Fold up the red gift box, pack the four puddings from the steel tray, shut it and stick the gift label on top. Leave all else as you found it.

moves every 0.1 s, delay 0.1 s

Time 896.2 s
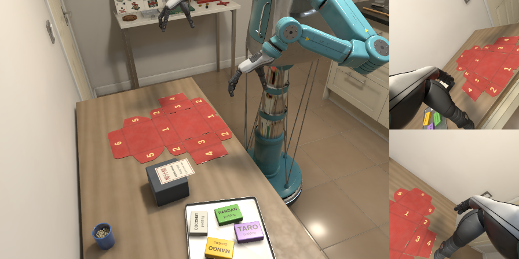C538 R478598537500600500401500485096t515488623i521606624m504606625e502560614 L538629462500600500599500514096t515512623i521394624m504394625e631604461

hold
B500502505
B498508519
B496516536
B494523551
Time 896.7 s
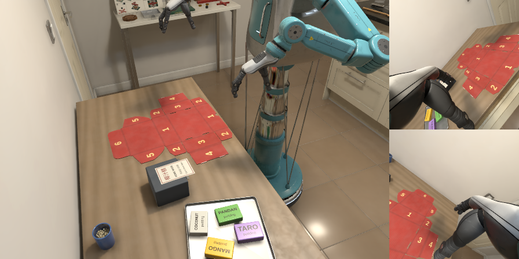C538 R480598532500600500402500482096t515488623i521606624m504606625e501560610 L543629459500600500598500518096t515512623i521394624m504394625e634604461

B493526560
B493527563
B493526560
B494522551
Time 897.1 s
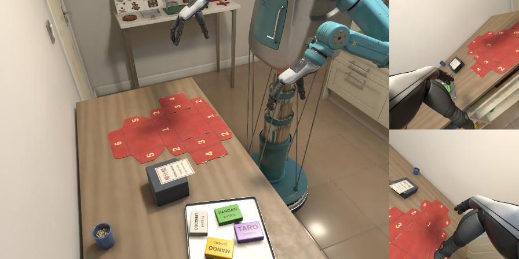C538 R494598501500600500407500465096t515488623i521606624m504606625e500560584 L569629441500600500594500535096t515512623i521394624m504394625e656604459

B496516537
B498508520
hold
hold
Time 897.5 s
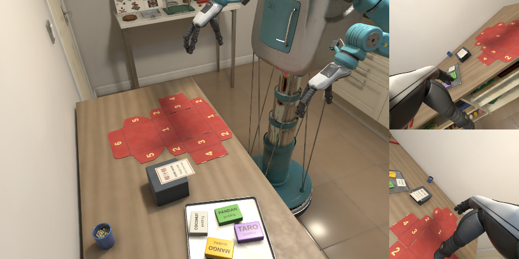C538 R504598486500600500410500456096t515488623i521606624m504606625e502560566 L584629433500600500590500544096t515512623i521394624m504394625e672604461

hold
hold
hold
hold
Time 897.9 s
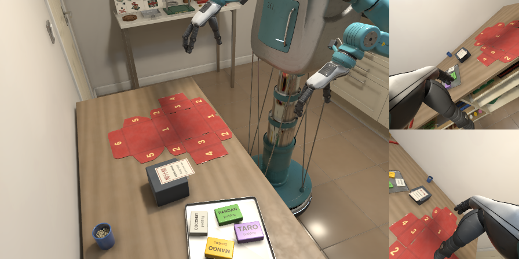C538 R503598487500600500410500456096t515488623i521606624m504606625e502560567 L583629434500600500590500544096t515512623i521394624m504394625e671604461

hold
hold
Li499500500m500508500
Li497500500m500530494
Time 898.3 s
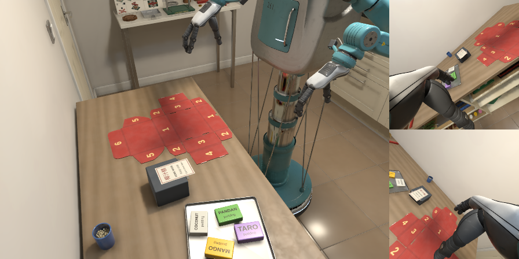C538 R503598487500600500410500456096t515488623i521606624m504606625e502560567 L583629434500600500590500544096t515512623i521394624m504394625e671604461

Li495500500m501553474
Li495500500m502552453
Lm501531457
hold
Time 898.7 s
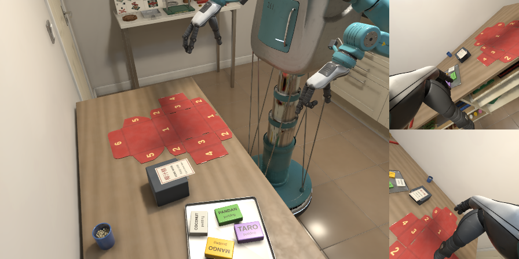C538 R503598487500600500410500456096t515488623i521606624m504606625e502560567 L583629434500600500590500544073t515512623i516395624m505452591e672604461

hold
Lm500500497
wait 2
Ri499500500m500495500
Ri497500500m500471496
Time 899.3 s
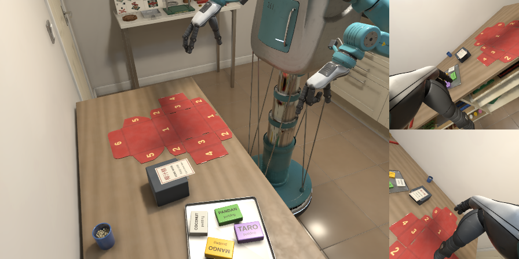C538 R503598487500600500410500456096t515488623i521606624m504606625e502560567 L583629434500600500590500544072t515512623i515395624m506456574e672604461

Ri495500500m501446477
Ri495500500m502447460
Rm502468455
Rm501489470
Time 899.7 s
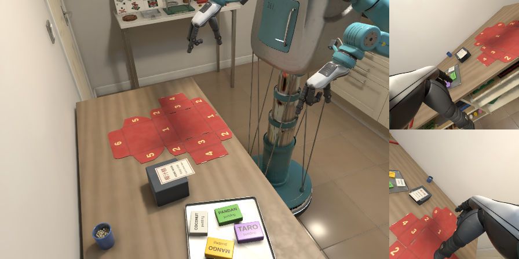C538 R503598487500600500410500456074t515488623i516605624m505549596e502560567 L583629434500600500590500544072t515512623i515395624m506456574e672604461

hold
hold
hold
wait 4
R486506508499492500500t500501501i500494502 L479500511500508500500t500498501i500506502
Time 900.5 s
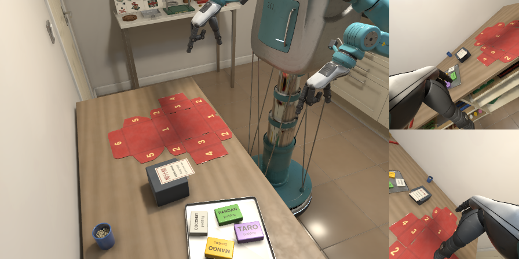C538 R503598487500600500410500456072t515488623i515605624m506544575e502560567 L583629434500600500590500544072t515512623i515395624m506456574e672604461

R472512516499485501500t500507502i500487502 L458500522500515500500t500493502i500513502
R463517521498481501500t500512501i500484498 L447499527500519500500t500488501i500516498
R463517521498481501500t500512501i500488496 L448499527500519500500t500488501i500512496
R466515521498481500500t500510500i500491489 L450499527500519500500t500490500i500509489e454496461
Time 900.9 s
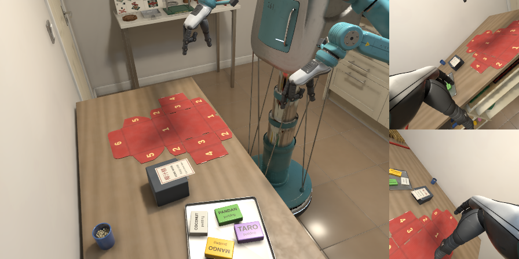C538 R494602492499600498419498441060t515493624i515592626m506544575e497564579 L570629442500600500596500528060t515507624i515408626m506456574e662602449

R468514521498481500500i500489484 L450499526500519501500i500511484e447505471
R466515521498481501500t500502497i501491487 L448499527501519501500t500498497i501509487e442513482
R465516521498481501500t500505493i500497493 L447500528501520501500t500495493i500503493e439518493
R466516522498481501500t500510485i500499498 L448499527500520501500t500490485i500501498e438518500
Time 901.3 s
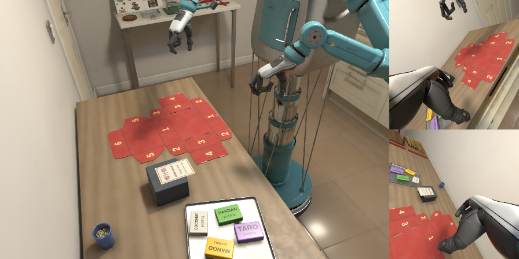C538 R482608500499600496436496424043t515503625i515579612m506544575e494569596 L553629452501600499600499505043t515496625i515421612m506456574e640603437

R468516522498481501500t500511484 L449499527500519501500t500489484
R468515522498481501500t500508492i500497499 L449499527500519501500t500492492i500503499
R467515522498481501500t500505503i501493498m500500498 L449499527500519500500t500495503i501507498m501500498
R466516523499481501500t500501498i500501500m501500500 L449499527500519500500t500500498i500499500m501500500
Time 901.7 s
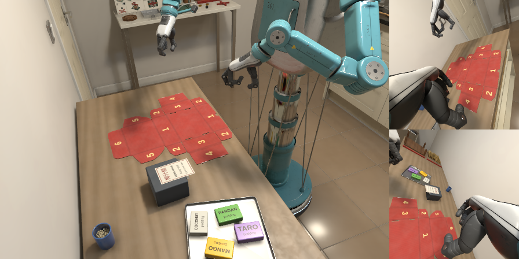C538 R469615510499600493459493409031t516515610i516577607m506544575e494572607 L531629464500600500597500477031t516485610i516423607m506456574e614609439

R467516524499481501500t500502498i500498500m500500499 L449499527501519501500t500498498i500502500m500501500
R468515524498481501500t500507495i500495499m500500497 L449499526501519501500t500493495i500505499m500500497
R468515523498481501500t500499497i499502500m500500501 L451500526500518501500t501500497i500498501m500500501
R470514522498481502500i499504501 L453500525500517501500
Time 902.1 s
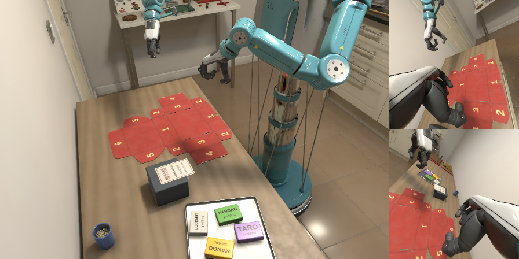C538 R455621520500600491484491402026t516518609i516574607m506544574e495576609 L511628477501600500587500451026t516482609i516426607m506456574e590607446

R472514520499482502500m500500502 L456500523500516501500t500504499
R480510515499488501500 L456499523500516501500
R491505507500494501500 L453499524500517500500
L463500519500514500500
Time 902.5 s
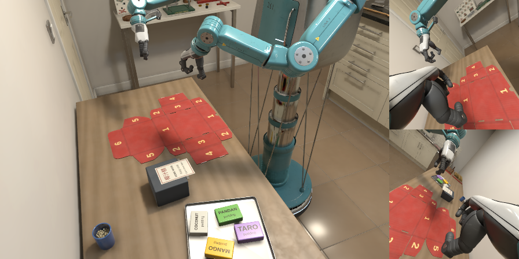C538 R443627530502599487511487401028t516517607i516576608m506544574e495577598 L489628489500600500570500429027t516482607i516423608m506456575e571600457

L482500510
hold
R501499499
hold
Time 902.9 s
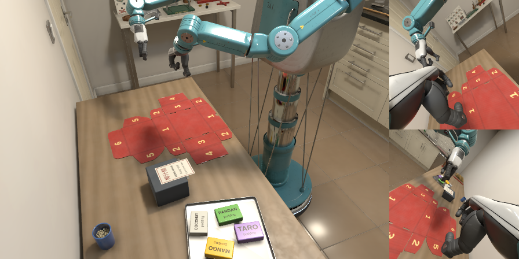C538 R443628531501599488513488402028t516517607i516576608m506544574e495577597 L480628495501600500560500420028t516483607i516423608m506456575e561593465

hold
R499504501 L500504500
R500509500e500512499 L500509499e500511502
R501514499e500522500 L500515499e499519502
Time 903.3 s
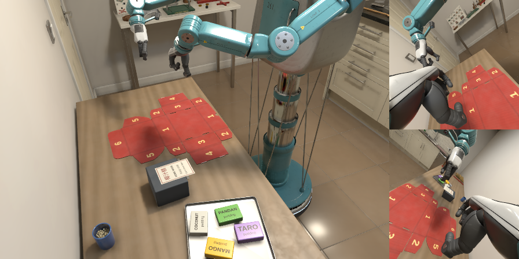C538 R443627531501599488513488402028t516517607i516576608m506544574e495577597 L480628495500600500561500420028t516483607i516423608m506456575e561593465

R500520499500500499500e500529501 L500520500e499524501
R499523500e500530500 L499522500e499526500
R500528500e500533500 L500527500e500528500
R500527500e500532500 L500528500e500528500
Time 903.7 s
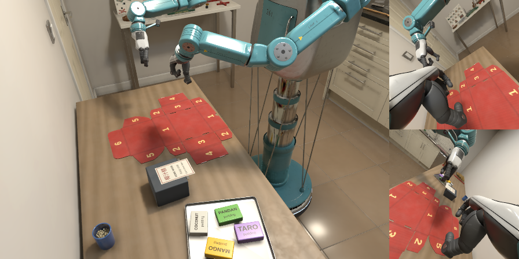C538 R443634531502599488513488402028t516517607i516576608m506544574e495588597 L480635495500600500561500421028t516483607i516423608m506456575e561602465

R500525500e500530501 L500525500e499526499
R499522500e499528502 L500522500e499525499
R500522500e499528503 L500522500e499525499
R500521500e498527503 L500521500e499524498
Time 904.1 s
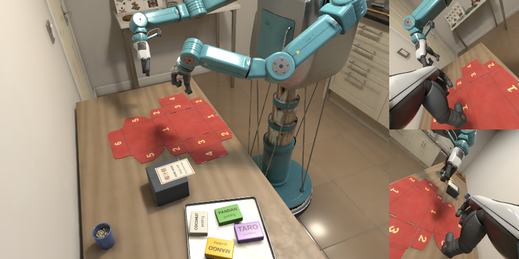C538 R443645531502599488513488402028t516517607i516576608m506544574e495600597 L480646495500600500561500420028t516483607i516423608m506456575e561614465

R500521500e498527502 L500521500e499524498
R499521500e498527502 L500520500e498524498
R500522500e498528502 L500522500e498525498
R500522500e498528503 L500523500e499525498
